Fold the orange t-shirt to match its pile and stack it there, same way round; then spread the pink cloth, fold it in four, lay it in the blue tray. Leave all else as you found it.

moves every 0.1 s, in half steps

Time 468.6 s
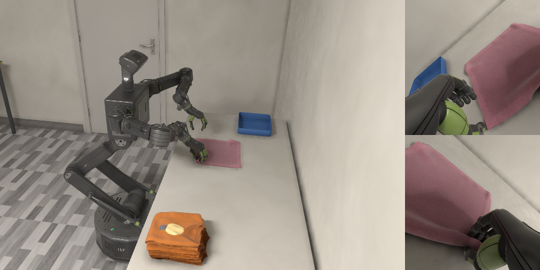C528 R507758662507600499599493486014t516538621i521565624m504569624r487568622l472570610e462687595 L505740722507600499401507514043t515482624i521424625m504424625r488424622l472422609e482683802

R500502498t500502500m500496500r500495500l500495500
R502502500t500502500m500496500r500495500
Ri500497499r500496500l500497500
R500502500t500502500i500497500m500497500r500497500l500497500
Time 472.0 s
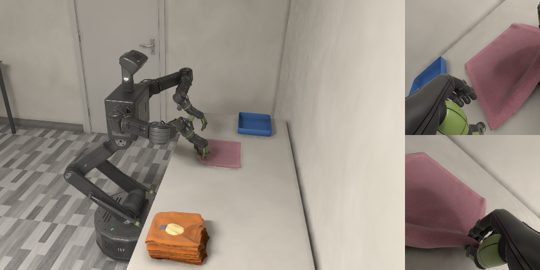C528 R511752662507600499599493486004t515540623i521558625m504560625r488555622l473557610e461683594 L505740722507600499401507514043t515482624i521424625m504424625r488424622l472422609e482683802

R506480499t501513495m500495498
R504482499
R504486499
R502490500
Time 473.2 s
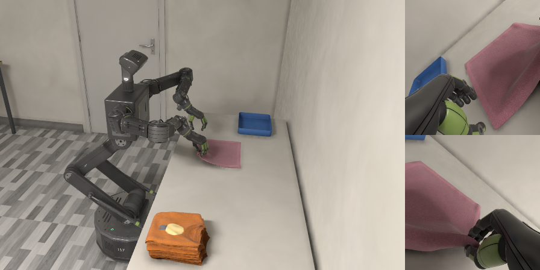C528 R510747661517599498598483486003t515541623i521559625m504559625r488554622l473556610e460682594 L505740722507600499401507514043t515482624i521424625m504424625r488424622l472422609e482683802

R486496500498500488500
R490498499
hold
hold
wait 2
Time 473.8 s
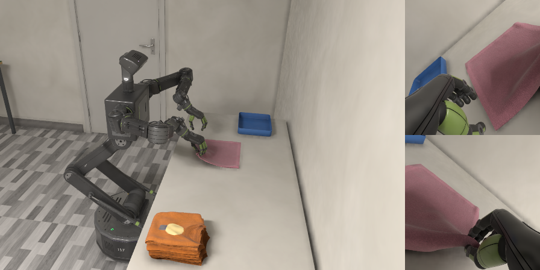C528 R509747661521598497597479487003t515541623i521559625m504559625r488554622l473556610e460683593 L505740722507600499401507514043t515482624i521424625m504424625r488424622l472422609e482683802

R488498502500500498500t501512496
R480496503t501507498i500494498m500498499r500502500l500502500
R478498501500500498500t500491501i500506500m500507500r500508500l499512500
R480498501499500496500t500489501i500505500m500504500r500508499l501506499
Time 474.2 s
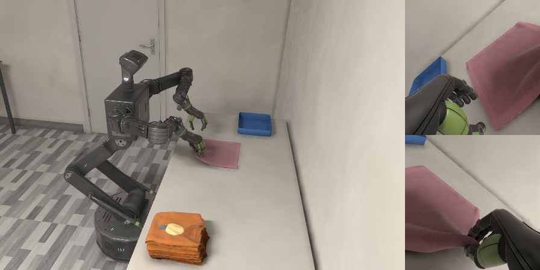C528 R506747662522598497597478487006t516540623i521560625m504561625r488557622l472560610e460683593 L505740722507600499401507514043t515482624i521424625m504424625r488424622l472422609e482683802

R482498502t499476501i500517500m500515500r500517500l500513500
R484498502500500498500t499491501i500505500m500504500r500508500l500506500
R490496501t500486500i500513500m500513500r500515500l500514500
R494496501500500502500t500487500i500513500m500513500r500512500l500517500
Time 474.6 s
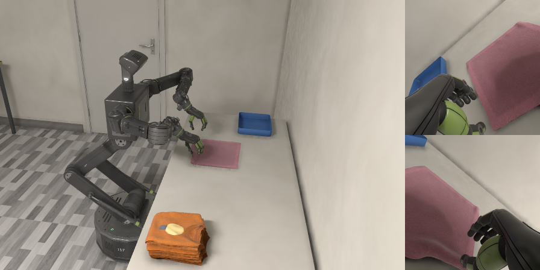C528 R503746662524597497596476487035t515522624i521572625m504572626r487571622l472572610e460684593 L505740722507600499401507514043t515482624i521424625m504424625r488424622l472422609e482683802

R496494501501500504500r500512500
R496490499501500504500r500508500
R496488499501500506500r500504500e496484501
R496486499501500506500
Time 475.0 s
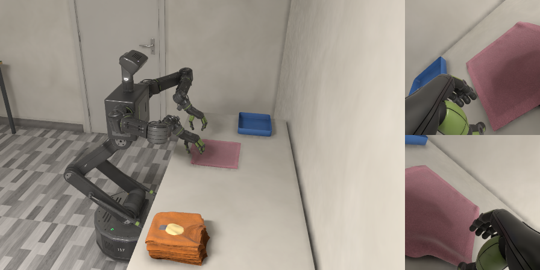C528 R502745662520598497597480486059t515510624i521584625m504584626r487584622l472587610e459682593 L505740722507600499401507514043t515482624i521424625m504424625r488424622l472422609e482683802

R498484498501500506500
R497482496501500506500
R497482496501500506500
R498482498501500506500
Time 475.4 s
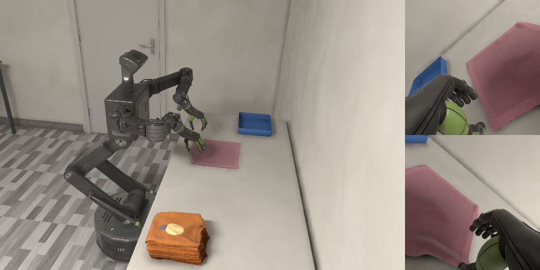C528 R502742661515599498598484486060t515509624i521584625m504584626r487585622l472587610e458679592 L505741722507600499401507514043t515482624i521424625m504424625r488424622l472422609e482683802

R498488498
hold
hold
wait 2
R500498500
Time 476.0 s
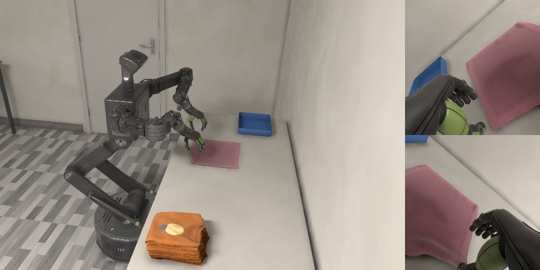C528 R502740661514599498598486486060t515509624i521584625m504584626r487585622l472587610e457678591 L505740722507600499401507514043t515482624i521424625m504424625r488424622l472422609e482683802

hold
R500500500
hold
hold
hold
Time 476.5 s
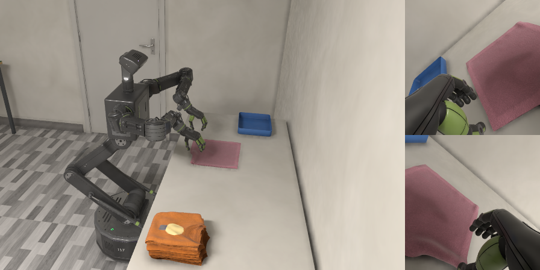C528 R502741661514599498598486486060t515509624i521584625m504584626r487585622l472587610e457678591 L505740722507600499401507514043t515482624i521424625m504424625r488424622l472422609e482683802

R507502495500502502500t500504500i500498500m500499500r500498500l500498500
R517508492501502506500t501509500i500496500m500498500r500496500l500496500
R523514491503502508500t500503500i500499500m500499500
R525518490503502510500t500507500i500496500m500497500r500495500l500496500
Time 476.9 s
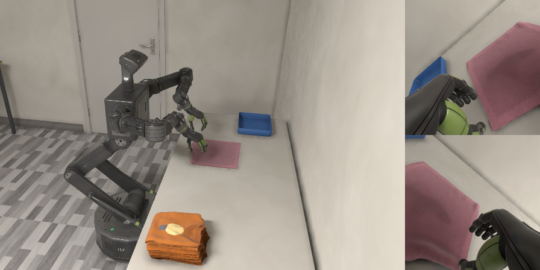C528 R505742660511599498598489485052t515515624i521582625m504583626r487582622l472583610e457680591 L505740722507600499401507514043t515482624i521424625m504424625r488424622l472422609e482683802

R523520491501504510500t500499500i500499500m500499500
R517522492501504510500t500505500i500496500m500498500r500496500l500496500
R511524494501502510500t500501500i500495500m500495500r500497500e505504503
R508526497501502508500
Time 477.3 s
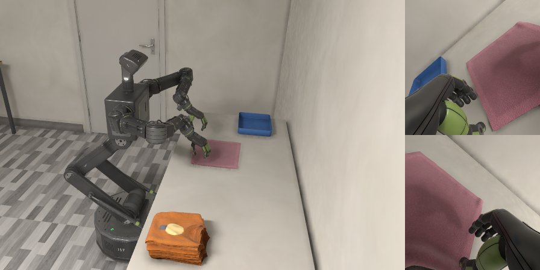C528 R509748658502600500598498483045t515518624i521578625m504580626r487577622l472579610e458681592 L505741722507600499401507514043t515482624i521424625m504424625r488424622l472422609e482683802

R504524499t500502500i500499500m500499500
R500526498t500510498i500496499m500498499
R500526498t499500500i500499500m500498500
R498522500t500497500m500498500
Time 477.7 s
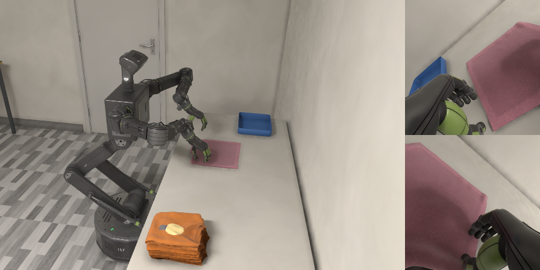C528 R510755658500600500598500482036t515524623i521574625m504576625r487576622l472578610e459685592 L505740722507600499401507514043t515482624i521424625m504424625r488424622l472422609e482683802

R498510500
R498502500
hold
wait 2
R498500500
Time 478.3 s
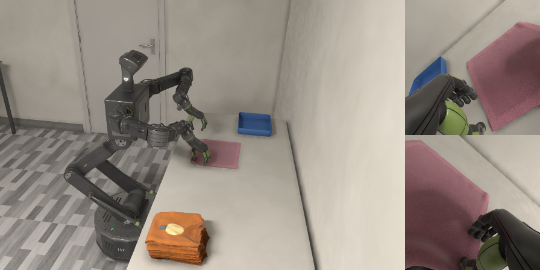C528 R510756658500600500598500482041t515518624i521575625m504575625r487576622l472578610e460686592 L505740722507600499401507514043t515482624i521424625m504424625r488424622l472422609e482683802

R498502500
R498504500
R498506500
R498506500
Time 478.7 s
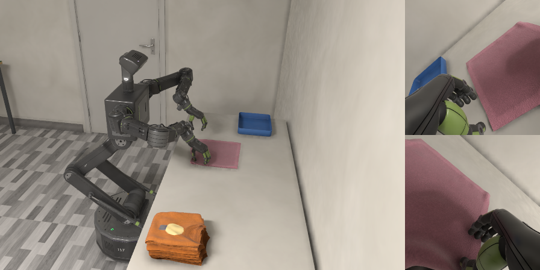C528 R510757658500600500598500482042t515518624i521575625m504575625r487576622l472578610e460686592 L505740722507600499401507514043t515482624i521424625m504424625r488424622l472422609e482683802

hold
R498506498t500500501
hold
R498504498
Rt500501500i500499500r500496500l500496500
Rt501508499i500496500m500498500r500493500l500493500
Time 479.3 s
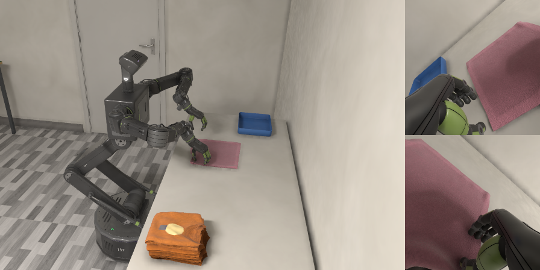C528 R510757658500600500598500482042t515518625i521575625m504575625r487575622l472577610e460687592 L505740722507600499401507514043t515482624i521424625m504424625r488424622l472422609e482683802

Rt501514497i500493499m500496499
Rt501517497i499492499m500495499
Ri499493499m500495499r500497500l500497500
Rt500505500r500497500l500496500
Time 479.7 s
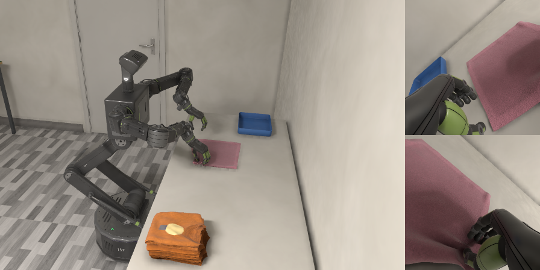C528 R510758658500600500598500482020t516533622i520567625m504570624r488569622l472571610e460687592 L505741722507600499401507514043t515482624i521424625m504424625r488424622l472422609e482683802

Rt500499501i500498500m500497500r500496500l500496500
R496504501t500497501r500496500l500496500
Rt500496501
Rt500495502m500499501r500497500l500497500
R496506501i500501501
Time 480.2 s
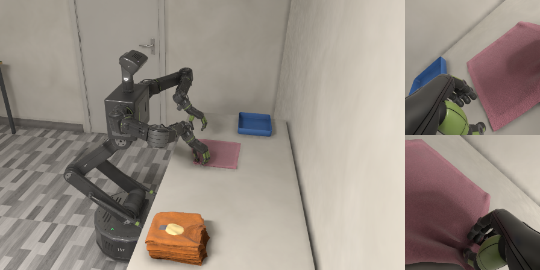C528 R510758658501600500598499482018t516533622i520565625m504568625r488563622l472565610e460687592 L505740722507600499401507514043t515482624i521424625m504424625r488424622l472422609e482683802

Rt500494502i500502501m500500501r500501500l500501500
Rt500492501i501504500m500502500r500506500l500506500
R496506499t500491501i501504500m500503500r500508500l501508500
Rt500491501i500504500
Rt500491502i500503501m500503501
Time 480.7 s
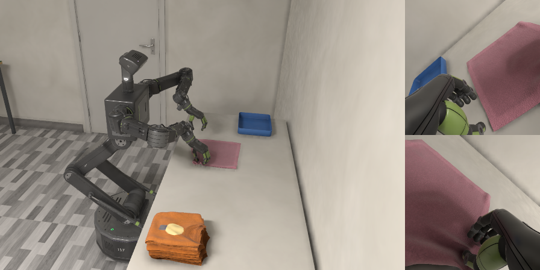C528 R510758658501600500598499482024t515529623i521569625m504569625r487570622l473572610e460687592 L505740722507600499401507514043t515482624i521424625m504424625r488424622l472422609e482683802

Rt500495501i500501500m500501500r500497500l500497500
R496504499t500502501i500498500m500499500r500494500l500494500
Rt501508499i500495499m500497500
Rt501512497i500493498m500496499
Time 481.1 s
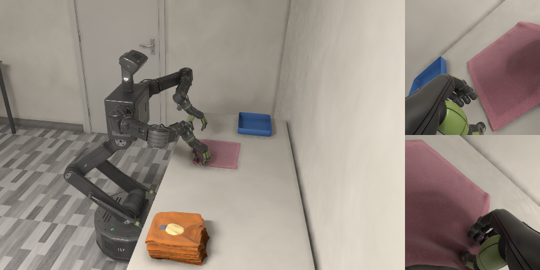C528 R510757658501600500598500482025t515528624i521568625m504569625r487566622l473568610e460687592 L505740722507600499401507514043t515482624i521424625m504424625r488424622l472422609e482683802

R496506499t501513496i500493498m500496499r500498500
Rt500508498m500497499l500498499
Rt500502500i500498500m500498500
Rt500499501i500500501r500499500
R496504501t500497502i500501501r500498500l500499500
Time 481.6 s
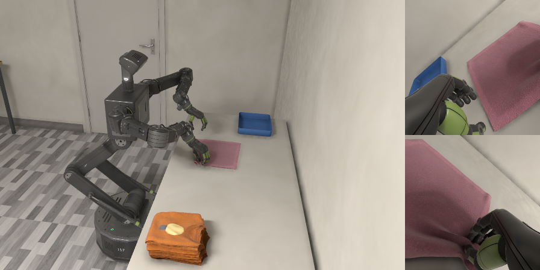C528 R510758658501600500598499482008t516540621i521561624m504565624r488562622l473564609e460687592 L505740722507600499401507514043t515482624i521424625m504424625r488424622l472422609e482683802

Rt500495502l500499500
Rt500494502i500502501m500499501r500498500l500498500
R496506501
Rt499494502
R496506499t499494502r500501500l500501500
Rt499493502m500501500
Rt500498501i500499500m500499500r500498500l500499500
Rt500503500i500497500m500498500
R496504499t500505499i500496499
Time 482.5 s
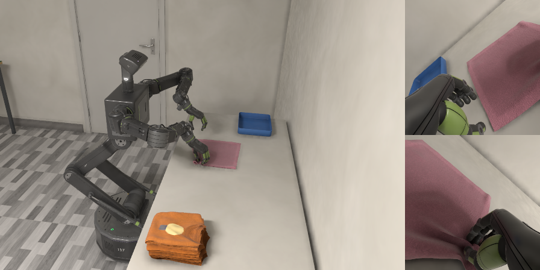C528 R510758658501600500598499482010t516538622i521561625m504564625r488560622l473562609e460687592 L505740722507600499401507514043t515482624i521424625m504424625r488424622l472422609e482683802

Rt501507498i500495499m500497499l500498500
Rt501509497i500495498m500496499r500499500
hold
R496506501t501509497i500495498m500497499r500499500
Rm500497499r500499500l500499500
hold
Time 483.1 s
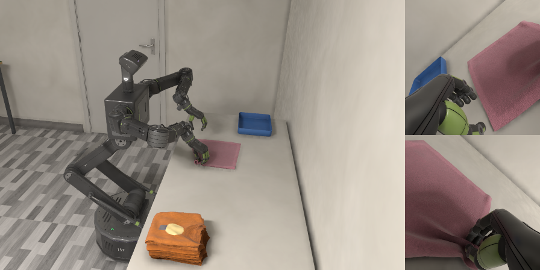C528 R510758658501600500598499482003t515541622i521558624m504561624r488558622l472560609e460687592 L505740722507600499401507514043t515482624i521424625m504424625r488424622l472422609e482683802

R498504498i499495499
hold
Rr500499500
Rt502509497i500494498m500497500l500499500
hold
R498506498
Rr500499500
Rm500497499
hold
Rt501510496
R496504499
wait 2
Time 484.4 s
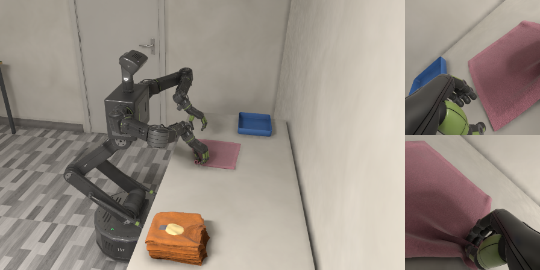C528 R510758658501600500598499482002t515542622i521558624m504560624r488556622l472558609e460687592 L505740722507600499401507514043t515482624i521424625m504424625r488424622l472422609e482683802

R498498498501500504500
R498492498501500510500
R500486498502500512500l500499501
R500480500502500512500
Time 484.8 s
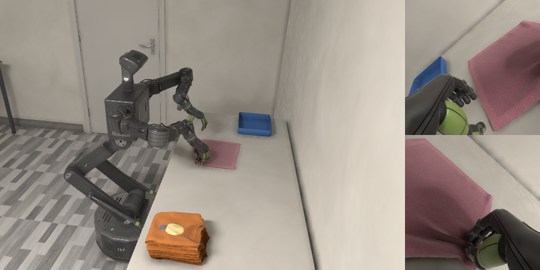C528 R510756657494600501598506482001t515542622i521558624m504558624r488556622l472558609e460686592 L505741722507600499401507514043t515482624i521424625m504424625r488424622l472422609e482683802

R500478500502500512500i500494498l500499500
R500478500502500514500
R502480500502500516500
R502482500504500518500
